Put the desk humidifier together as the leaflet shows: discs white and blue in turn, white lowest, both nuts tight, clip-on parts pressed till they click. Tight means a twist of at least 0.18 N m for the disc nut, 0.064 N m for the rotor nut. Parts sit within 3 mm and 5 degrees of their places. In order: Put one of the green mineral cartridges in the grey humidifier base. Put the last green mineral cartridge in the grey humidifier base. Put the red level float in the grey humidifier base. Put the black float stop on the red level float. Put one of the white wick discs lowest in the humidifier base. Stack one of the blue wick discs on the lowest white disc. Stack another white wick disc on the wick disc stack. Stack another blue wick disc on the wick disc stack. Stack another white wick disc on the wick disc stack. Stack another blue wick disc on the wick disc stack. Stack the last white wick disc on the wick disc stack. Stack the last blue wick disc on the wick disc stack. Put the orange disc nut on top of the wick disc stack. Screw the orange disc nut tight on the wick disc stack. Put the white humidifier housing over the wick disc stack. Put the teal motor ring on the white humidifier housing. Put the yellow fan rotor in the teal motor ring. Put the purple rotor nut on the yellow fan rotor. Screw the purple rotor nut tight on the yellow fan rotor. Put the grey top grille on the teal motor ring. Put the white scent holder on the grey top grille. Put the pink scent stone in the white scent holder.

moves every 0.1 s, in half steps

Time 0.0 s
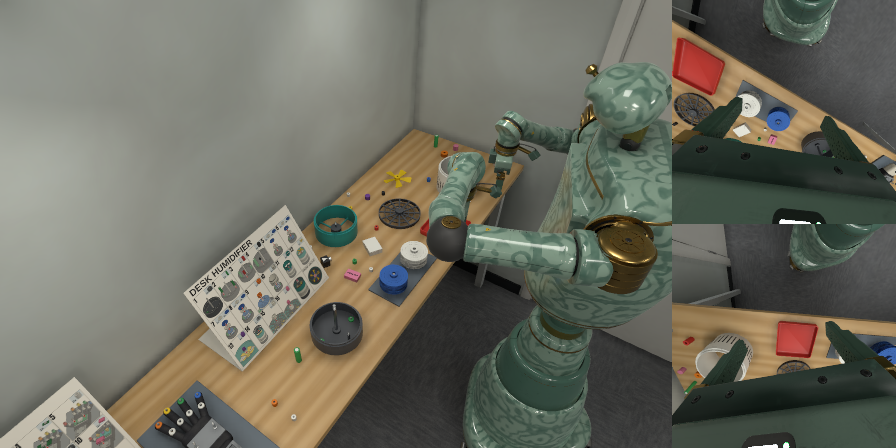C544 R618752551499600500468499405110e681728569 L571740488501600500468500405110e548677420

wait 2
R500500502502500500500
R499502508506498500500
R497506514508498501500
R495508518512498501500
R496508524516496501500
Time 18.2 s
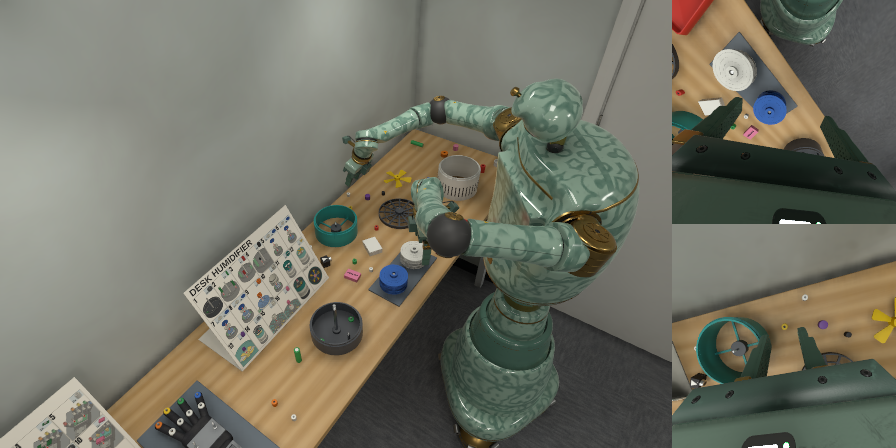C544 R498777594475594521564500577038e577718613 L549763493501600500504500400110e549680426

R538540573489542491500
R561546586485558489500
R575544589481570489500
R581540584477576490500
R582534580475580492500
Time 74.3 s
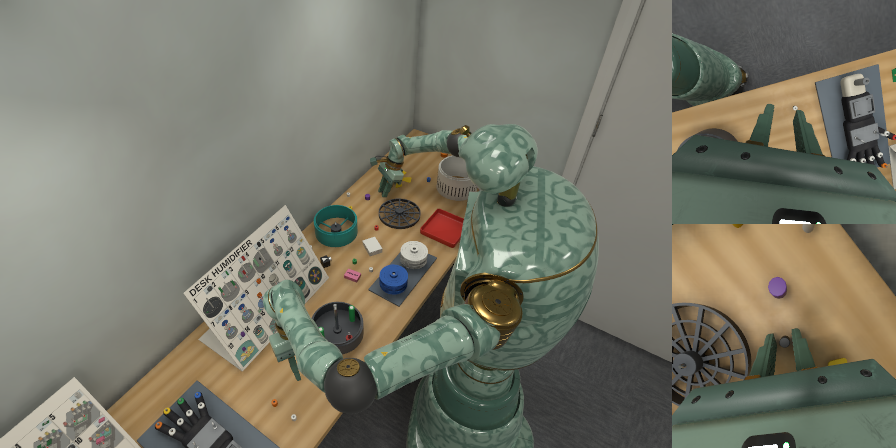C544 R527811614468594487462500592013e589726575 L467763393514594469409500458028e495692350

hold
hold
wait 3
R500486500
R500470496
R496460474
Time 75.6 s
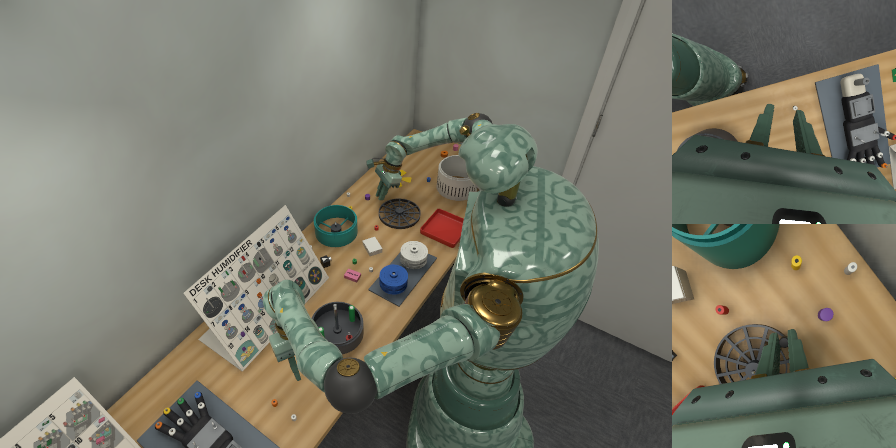C544 R523798590469594488462500592013e602714579 L467763393515594469409500458028e495692350

R476472373
R476474373
R476478371498500502500
R476480371e472508498
R476480371
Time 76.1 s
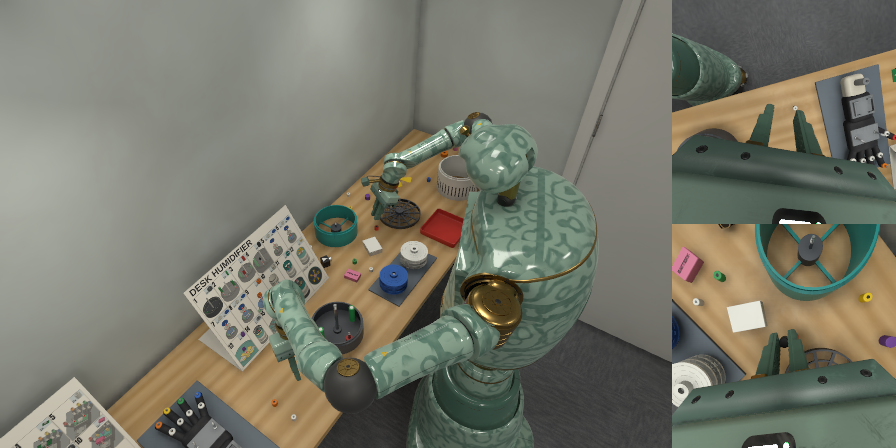C544 R517791557468594487462500592013e600714579 L467762393515594469409500458028e495692350

R476480371
R476484371
R478484373
R478486371
R478486371
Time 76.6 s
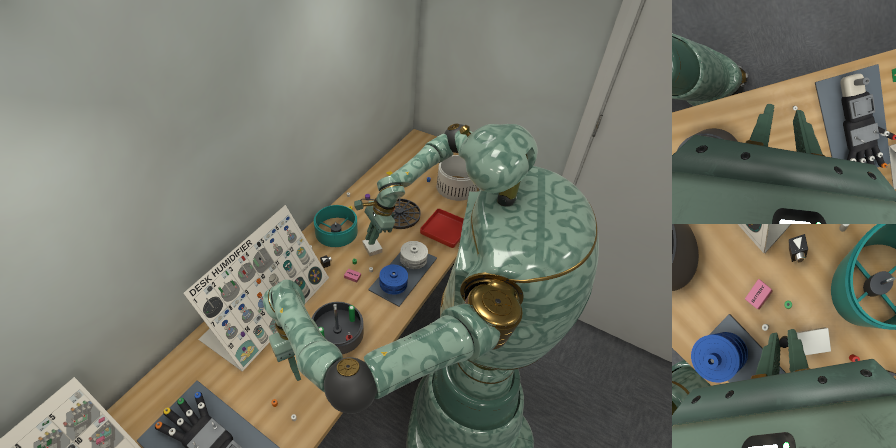C544 R511787522469594487462500592013e583723575 L467763393514594469409500458028e495692350

R478488371e404532457
R478490373
R478490371500498502500
R478490371
R480492369e393496418
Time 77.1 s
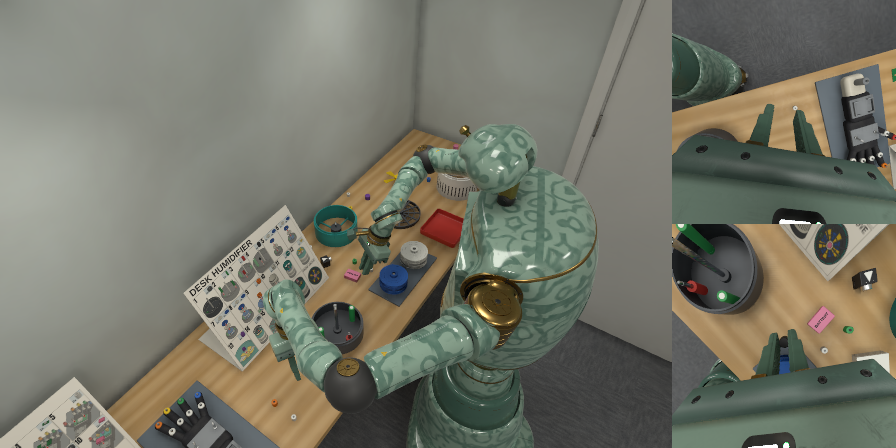C544 R505784488468594487461500592013e557731559 L467762393514594469409500458028e495692350

R480496371e391466414
R478498371e394450400
R478502375e412452394
R481508385e432464395
R484514399e453482403
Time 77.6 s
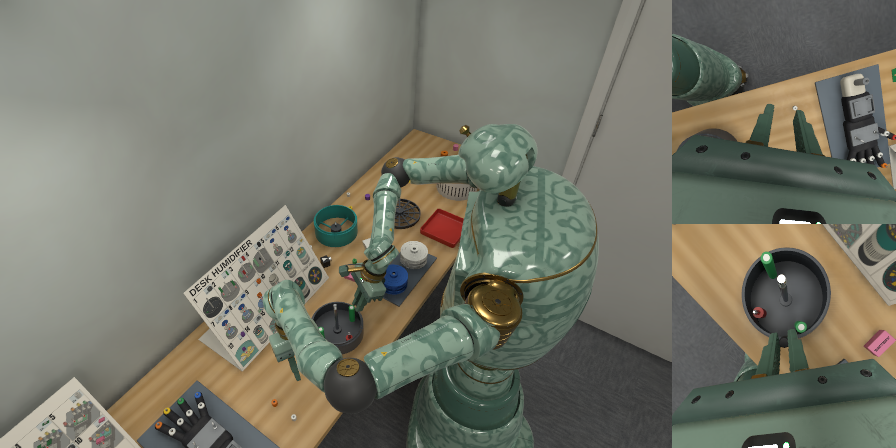C544 R499785455469594488461499592013e531721531 L467763393514594469409500458028e495692350

R489520429e477502434
R493522458e489504459
R497518482e495498482
R502512496e498494494
R502506500498500500500e500496502
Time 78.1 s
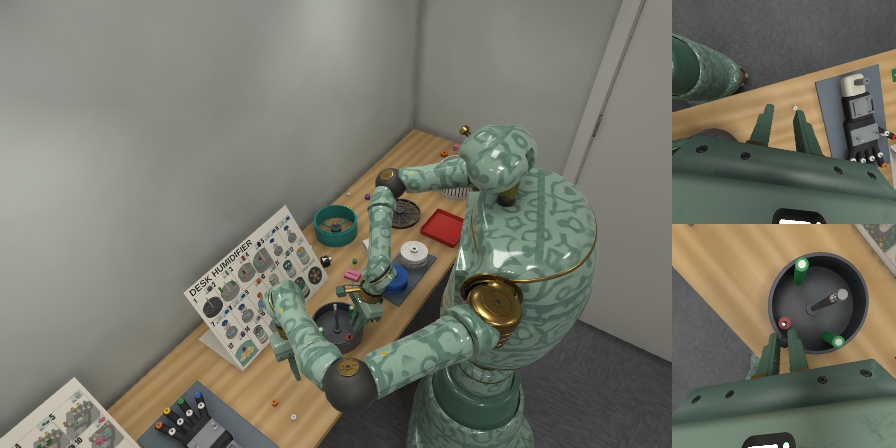C544 R498790444469594487461500592013e527720520 L467763393514594469409500458028e495692350

hold
R500500502
hold
hold
hold
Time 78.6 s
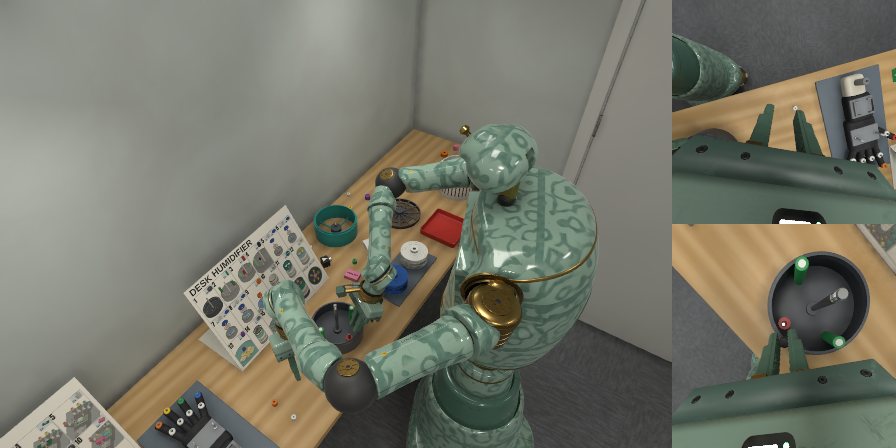C544 R497791444469594486461500592013e527720520 L467763393515594469409500458028e495692350

R488502497
R477504492
R475506492
R479510494
R490508497
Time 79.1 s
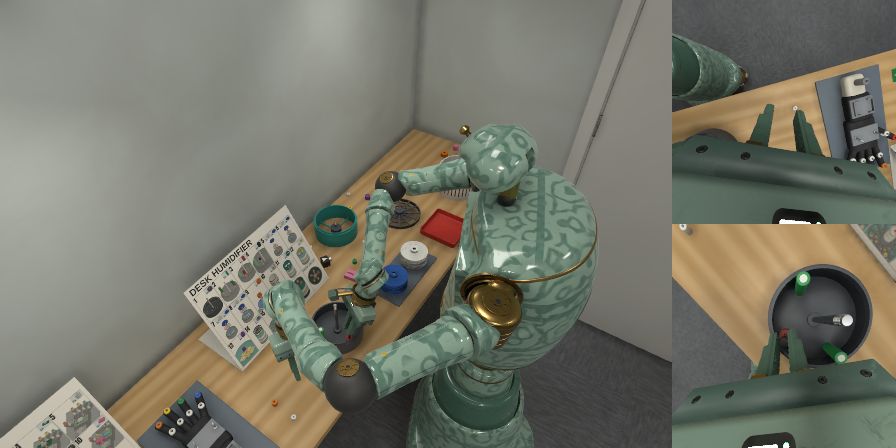C544 R492793443469594487461500592013e527721518 L467763393514594469409500458028e495692350

R498504498
hold
hold
hold
R502502500
R502506500
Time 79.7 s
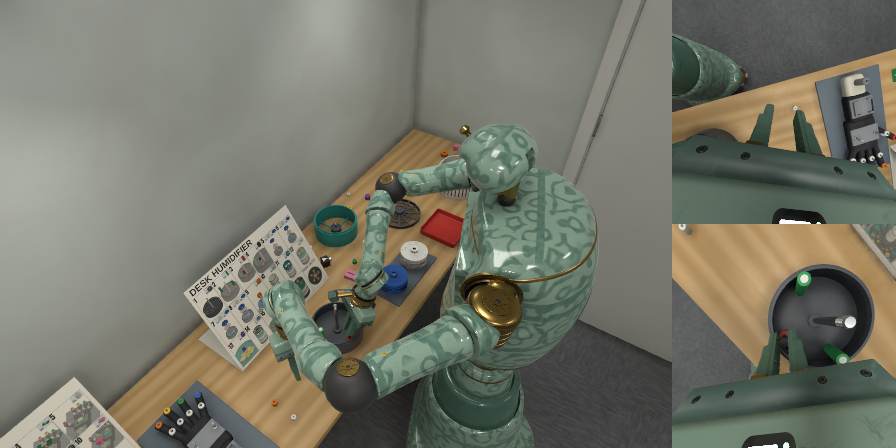C544 R492794443469594486461500592013e527722517 L467763393514594469409500458028e495692350

R500510500
R500510500
R502510502
R502510502
R500510500
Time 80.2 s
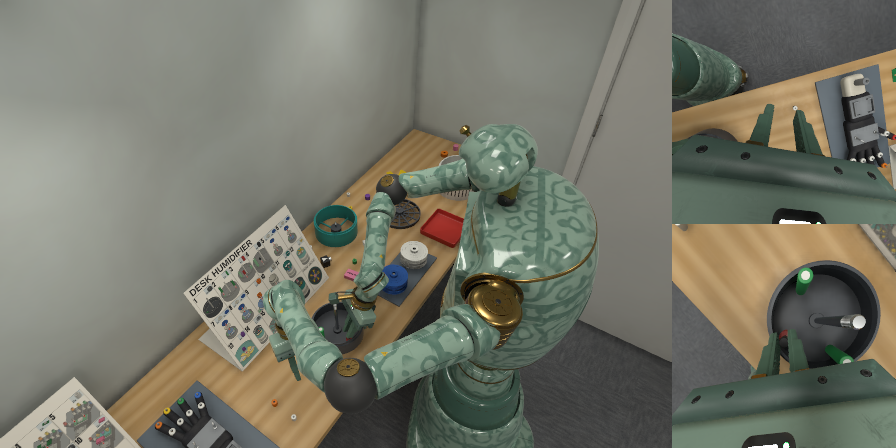C544 R492796443469594486461501592013e527724517 L467763393514594469409500458028e495692350

R500512502
R500516502
R500516502502500500500
R500500500500500500500
hold
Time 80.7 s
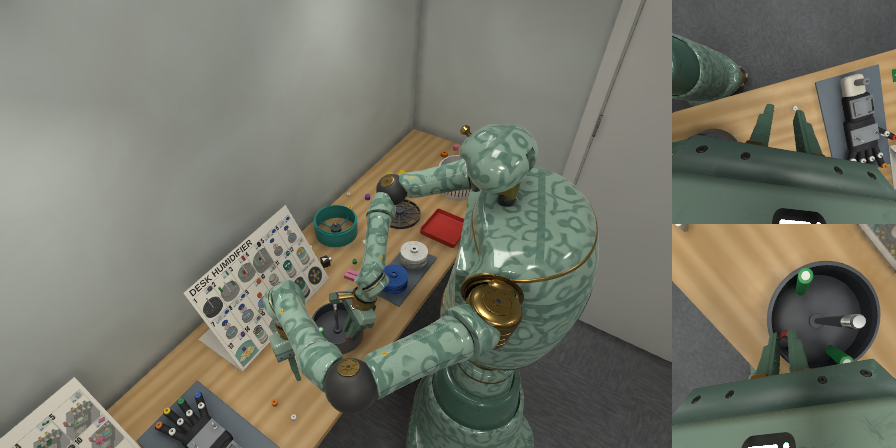C544 R492796442468594486461500592013e527724517 L467763393514594469409500458028e495693350

hold
hold
hold
hold
R500500502502500500514
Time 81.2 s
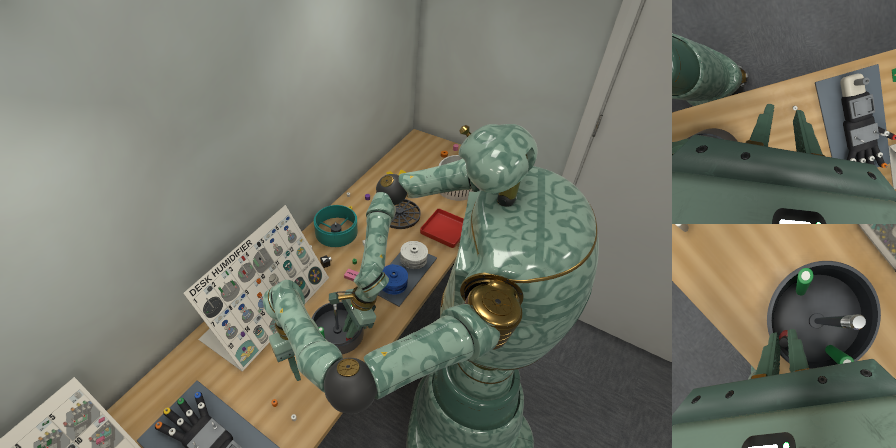C544 R492796442468594486461501592013e527724517 L467763393514594469409500458028e495692350

R500500502502500500511
hold
hold
R502494500
R502480500
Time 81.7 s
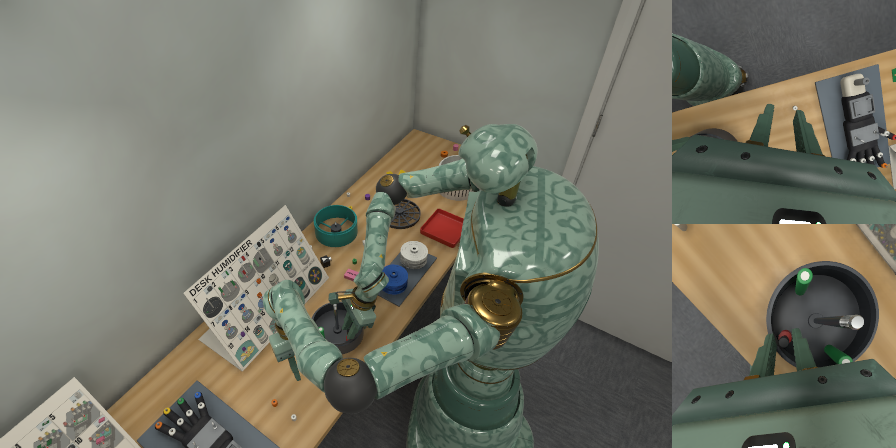C544 R492795443469594487461500592024e527723517 L467763393515594469409500458028e495692350

R504468500
R514464499500496500500
R529464508500488500500
R542460531498478502500
R557460558498468504521
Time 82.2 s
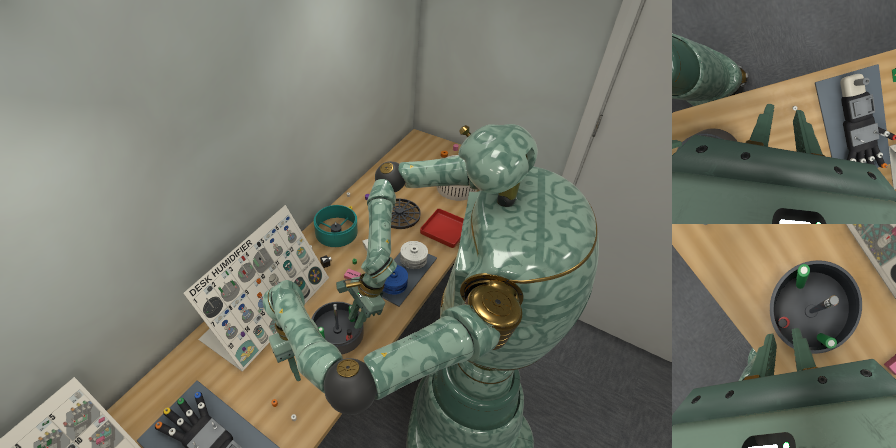C544 R498786445469594484453500588024e527717524 L467763393515594469409500458028e495692350

R562466582498458504500
R563476593498454504500
R561484594498456502500
R555490588498464500500
R548494581498478500500
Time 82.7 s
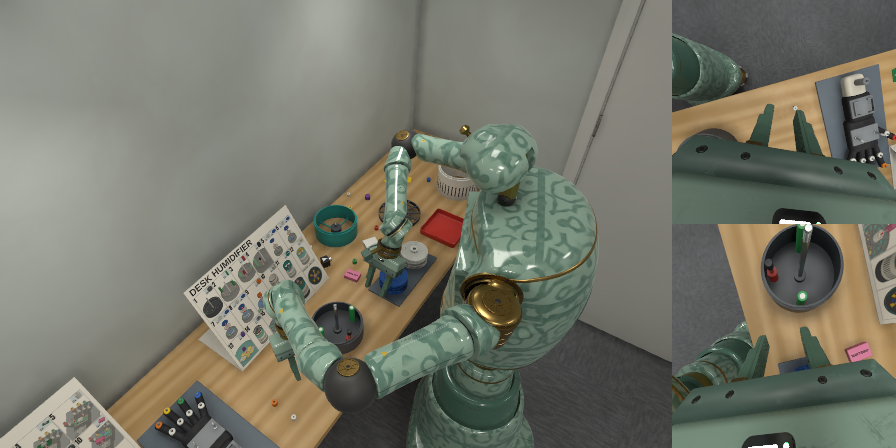C544 R515780471474592470423499564045e541709553 L467763393515594469409500458028e495692350

R548496583498488500500e576480578
R553500594e590478579
R560504606e610480578
R564508609502500498500
R566510609
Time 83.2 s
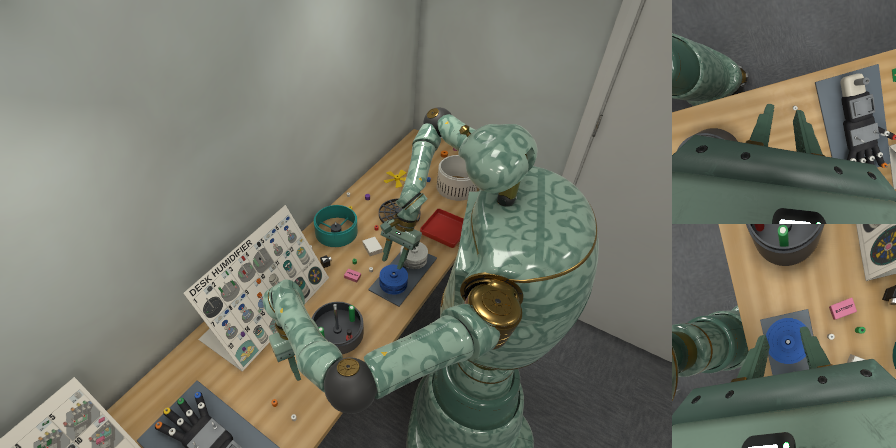C544 R530780497475591468421499561045e568704574 L467762393515594469409500458028e495692350

R568514607
R568518599
R567520587
R560522572
R546520547502500498500
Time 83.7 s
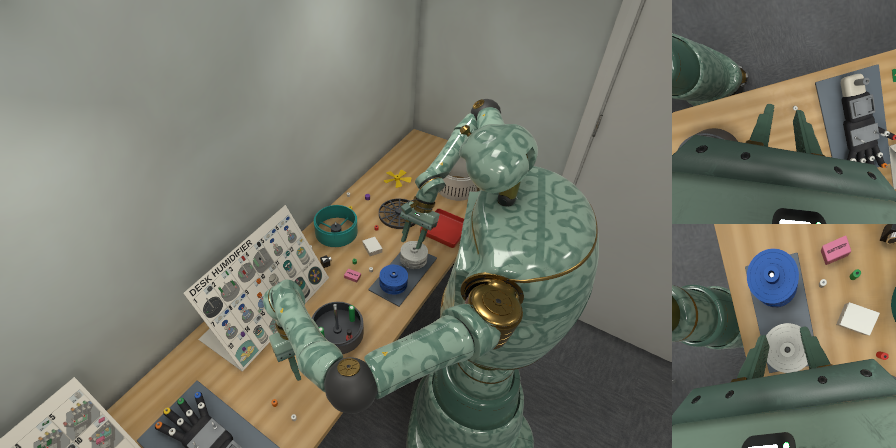C544 R546785519474591468421499561045e606703580 L467762393515594469409500458028e495692350

R530516528
R515512511
R504510504
hold
R500502500
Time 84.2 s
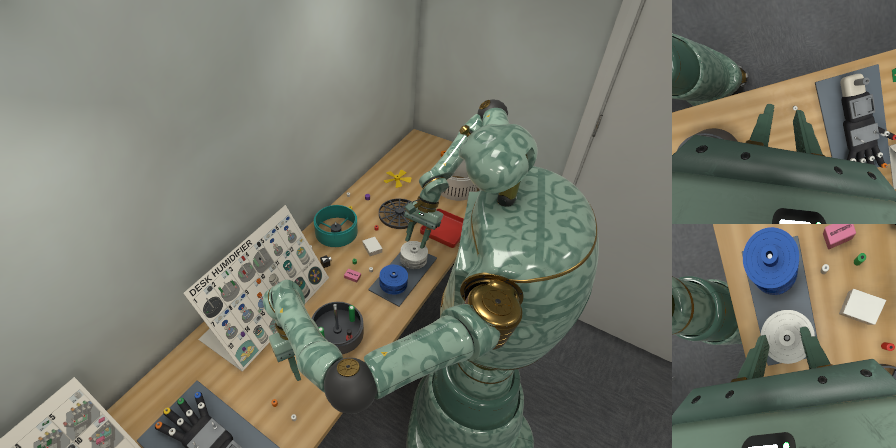C544 R549787521475592469421499561045e611704580 L467763393514594469409500458028e495692350

hold
hold
hold
R500514502
R498528502
R500536500e484514501
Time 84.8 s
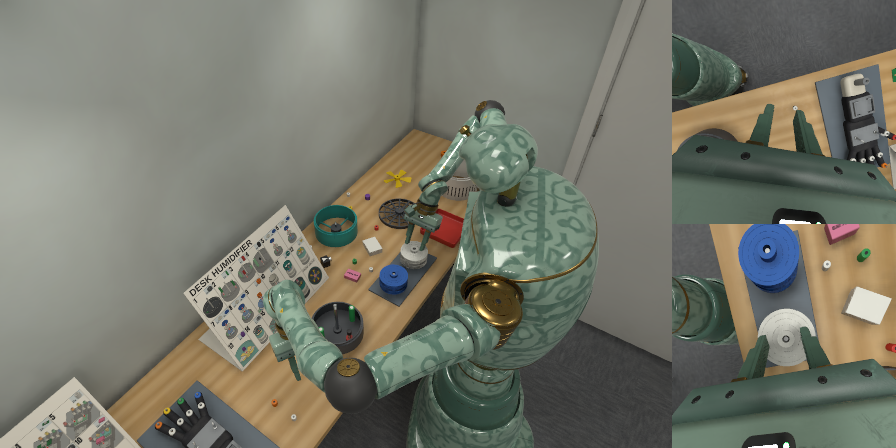C544 R548791521475592469421499561045e609704580 L467763393514594469409500458028e495692350

R500536500e486520499
R502526500
hold
R500502500
R500502500500500500460
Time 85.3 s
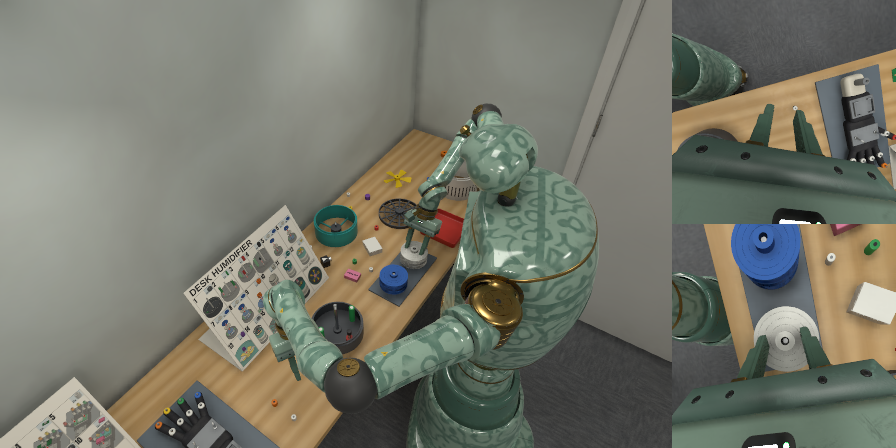C544 R548796521475592469421500561045e607707580 L467762393514594469409500458028e495692350

R500502500500500500460
R500502500500500500469
R500502500
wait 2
R500484500
R498466498
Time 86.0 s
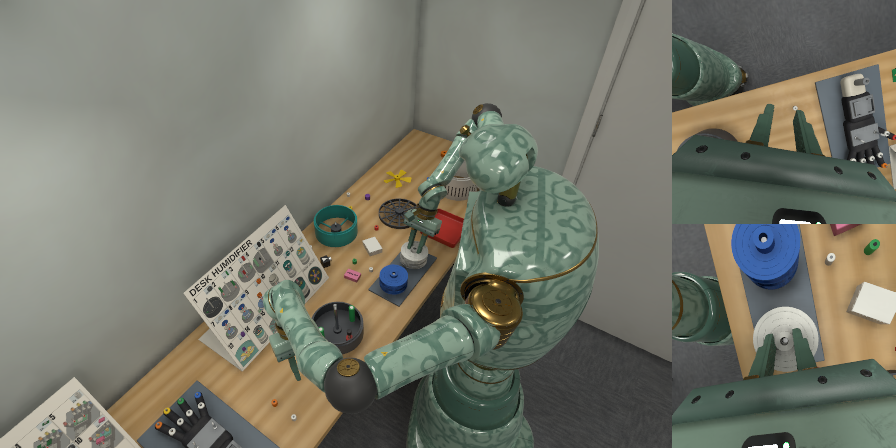C544 R548795521475592468421500561025e608707580 L467763393515594469409500458028e495692350

R493462490
R484468479
R461472461
R435474443
R416472426
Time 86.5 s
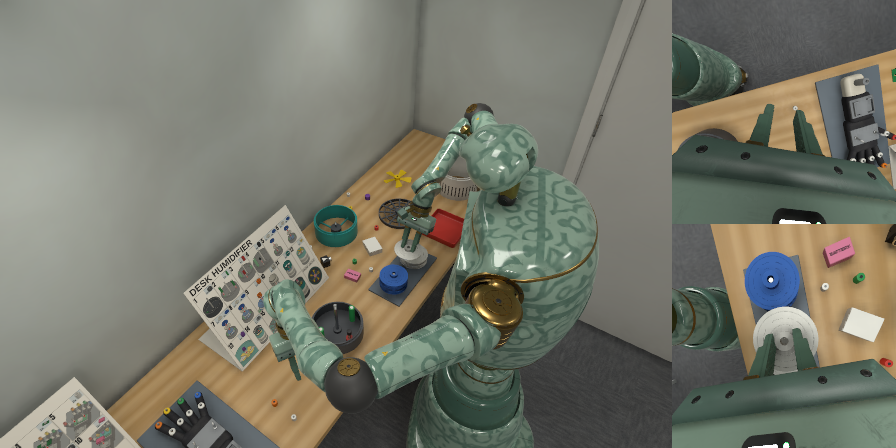C544 R540786513476592469421500561025e598707580 L467762393514594469409500458028e495692350

R405468417500500502500
R401462411e357506463
R405460411e366494454
R409458411498498502500e377488443
R409456411
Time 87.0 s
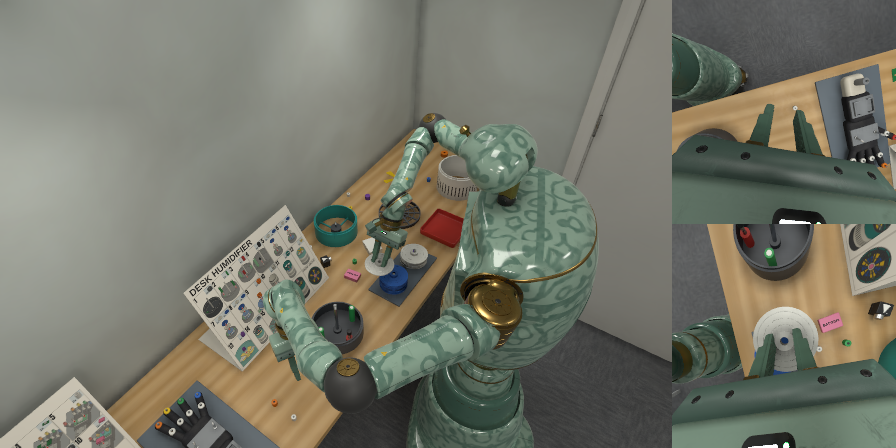C544 R515777491476592469420500560025e561708570 L467763393514594469409500458028e495692350

R413454408
R419456410
R430468421
R443482436
R465502461
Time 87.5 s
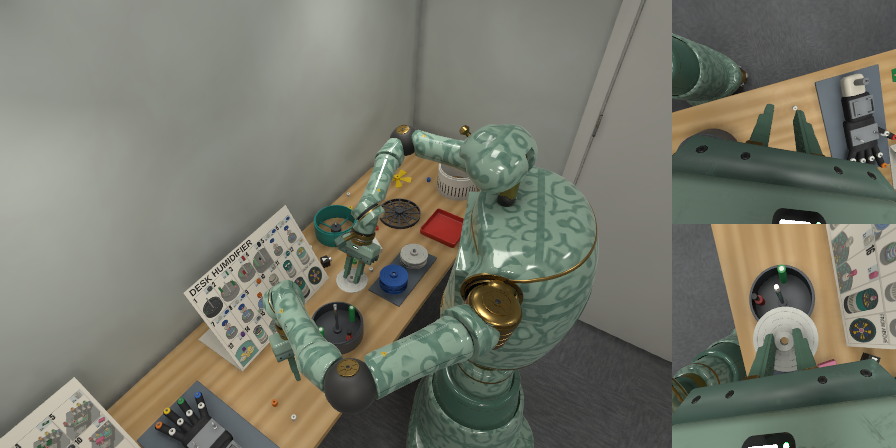C544 R495768469476592468420500560025e539705550 L467763393514594469409500458028e495692350

R483518481
R494520496
R500514500
hold
R500502500
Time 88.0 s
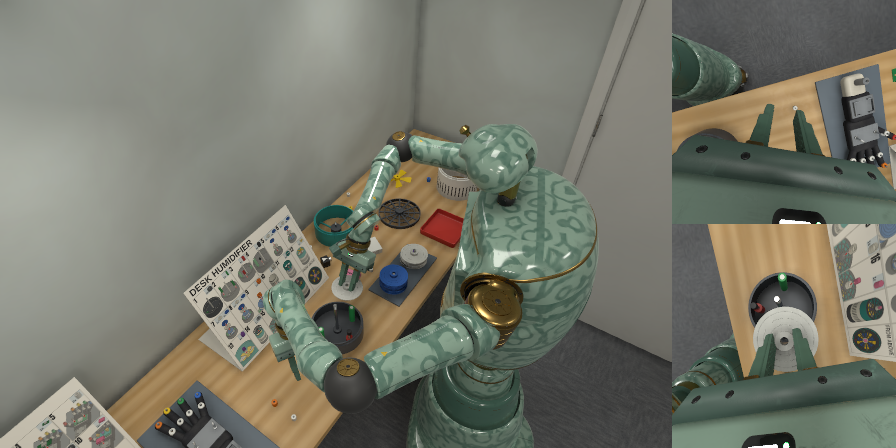C544 R493772466476592468420500560025e537708547 L467763393514594469409500458028e495692350

hold
hold
R502500502
hold
hold
hold
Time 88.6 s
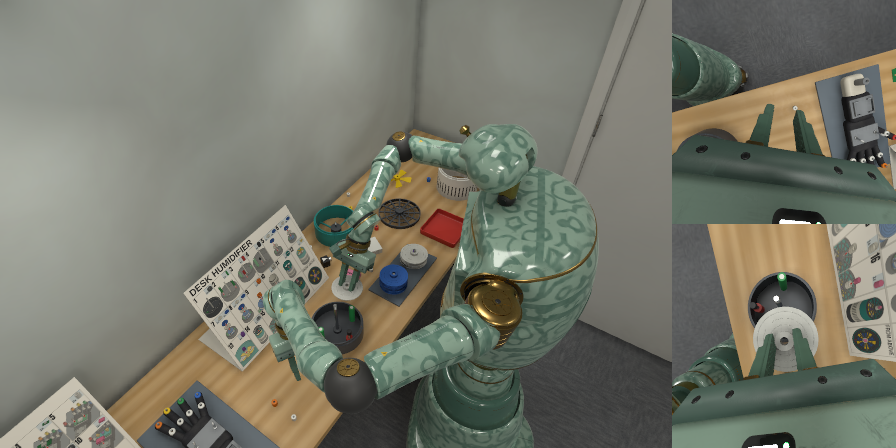C544 R493772466475592468420499560025e537708548 L467763393515594469409500458028e495692350

R491500485
R480500469
R471500456
R464502449
R471506456
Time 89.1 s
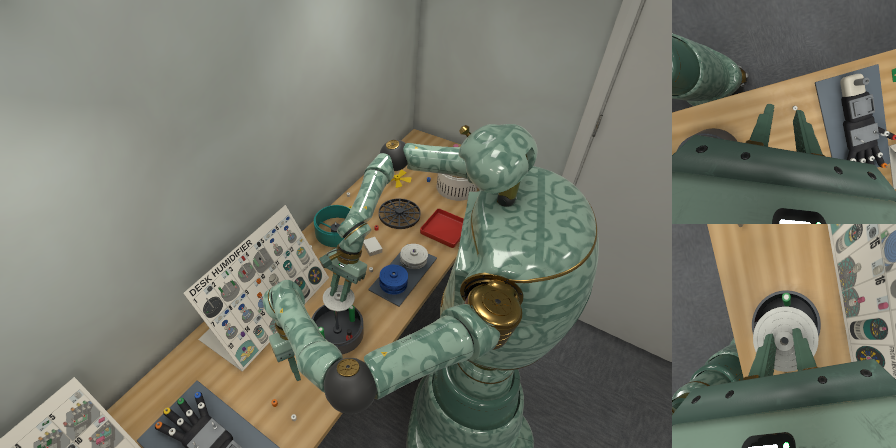C544 R486772458476592468420500560025e531709538 L467763393514594469409500458028e495692350

R482508471
R493506486
R498504496
R500502500
hold
R502500500
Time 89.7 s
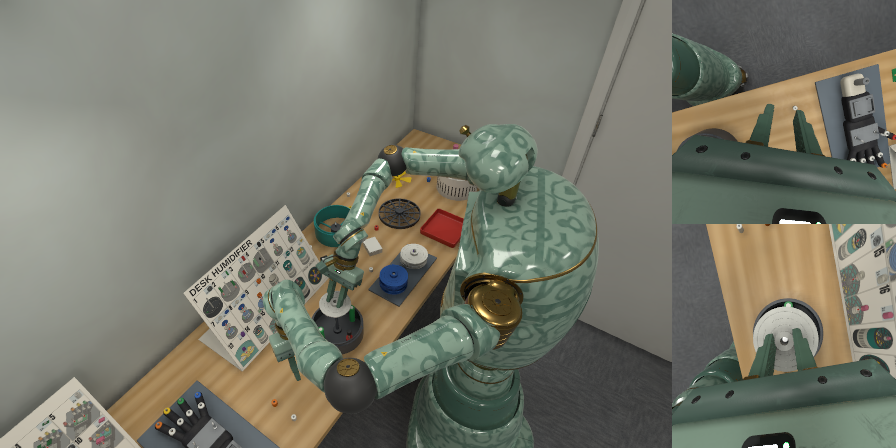C544 R484774454476592468420500560025e530710534 L467763393515594469409500458028e495692350

hold
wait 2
R500502500
R500506500
R500508500
R502508500
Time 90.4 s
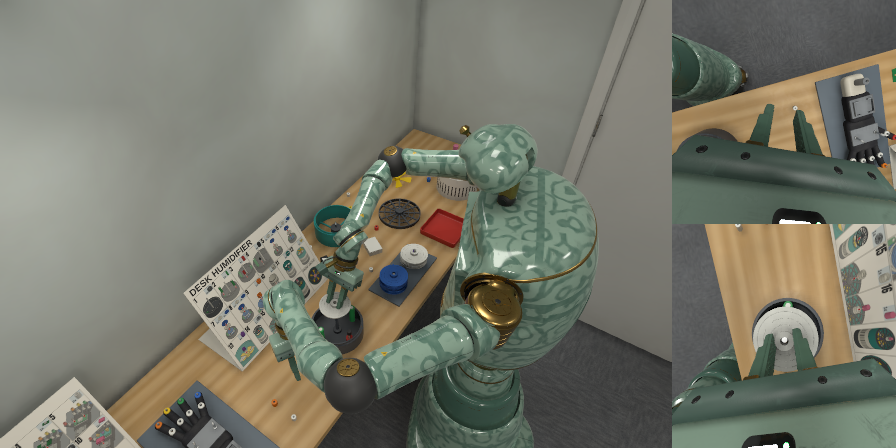C544 R483776454476592468420500560025e530711534 L467763393515594469409500458028e495692350

R502510500
R502510500
R502510500
R500510500
R500510500
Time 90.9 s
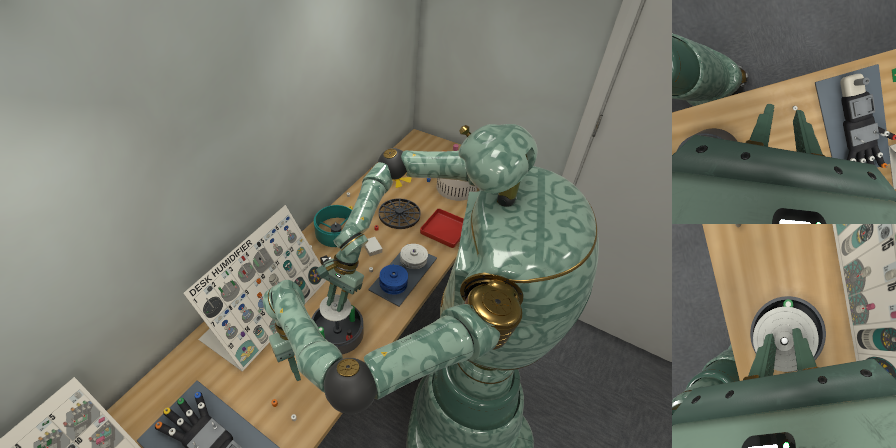C544 R484778453476592468420500560025e530713534 L467763393515594469409500458028e495692350

R500508500
R502506500
hold
hold
hold
R500514502
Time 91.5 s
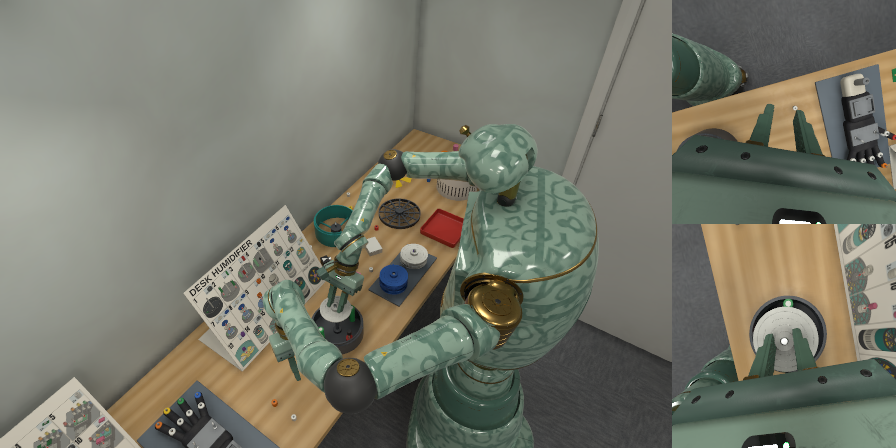C544 R484780453476592468420500560025e530714533 L467763393515594469409500458028e495692350

R500532502
R502550500
R502564500502498500500
R502572500
R502572502
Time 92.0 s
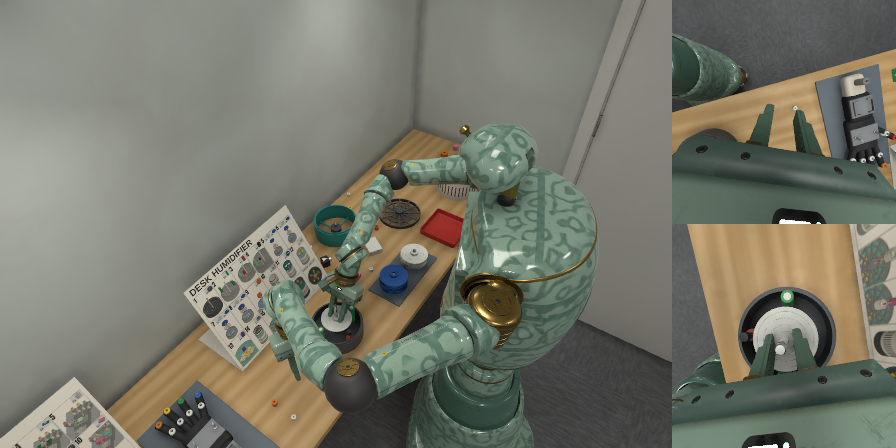C544 R483794453476592468419500559025e531722531 L467763393514594469409500458028e495692350

R502560502
R502546502
R502526502
R502510502
hold
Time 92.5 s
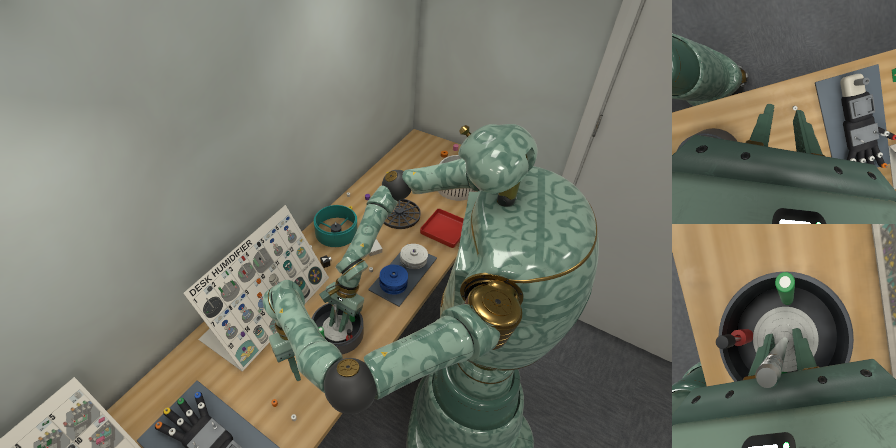C544 R483805453476592468419499559025e533729528 L467763393514594469409500458028e495692350

hold
R502502502500500500514
R502502502500500500510
hold
R502500500
R502492500
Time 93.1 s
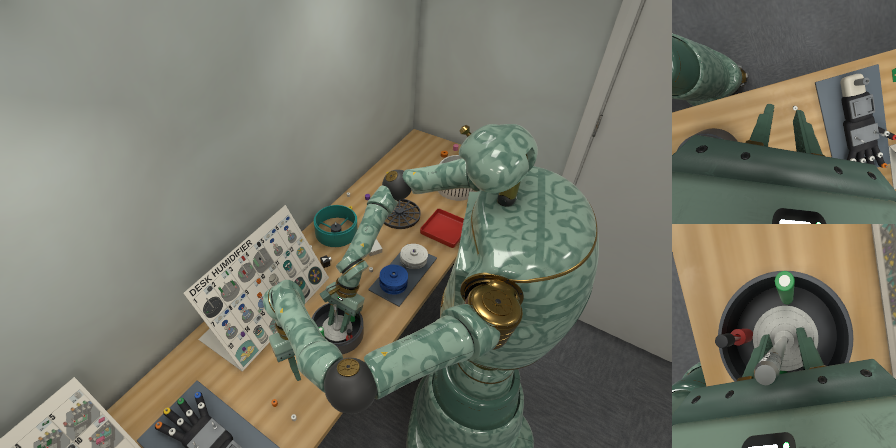C544 R483805454476592468420500559035e533729529 L467763393515594469409500458028e495692350

R502474500
R500446500
R500418498
R500400498
R500390500
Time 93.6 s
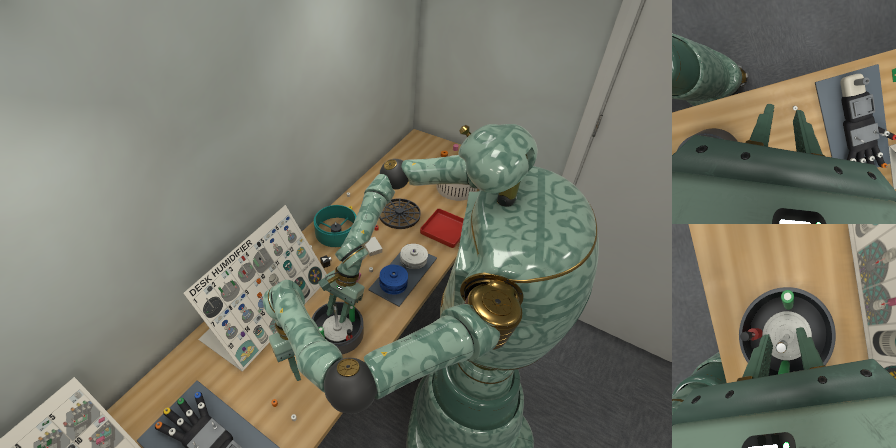C544 R484789454476592468419499559035e531719532 L467763393515594469409500458028e495692350

R502398502
R506418506500498500500e497444516
R524440520498492500510
R547456543498486500500
R569474565496480500500
